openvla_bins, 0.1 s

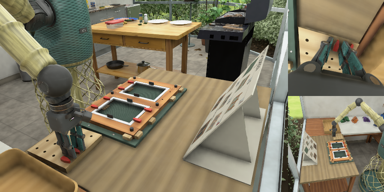R -224 162 673, 5 88 48, -48 44 -76, 28. Base. Camera 493, -5 -88 -48

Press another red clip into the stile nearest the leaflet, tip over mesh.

128 128 128 128 128 128 65 128 128 128
